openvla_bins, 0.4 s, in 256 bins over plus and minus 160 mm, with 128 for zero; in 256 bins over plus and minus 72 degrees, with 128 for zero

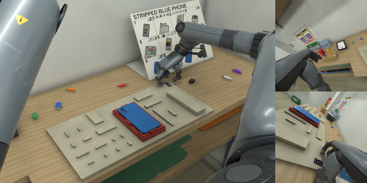R 130 -40 1236, -1 83 55, -94 18 -29, 31, tips 17 14 109, 27 79 110, 6 44 75, -13 40 67. L -259 12 446, -1 84 55, 90 24 -36, 96, tips 17 13 122, 29 -106 123, 6 -107 125, -18 -107 121. Base. Camera 662, 1 -84 -55

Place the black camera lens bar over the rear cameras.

127 131 129 128 128 128 28 128 140 127 127 117 127 128 128 128 128 128 128 128 128 128 128 128 128 255 128 128 128 128 128 128 128 128 128 128 128 128 128 128 128
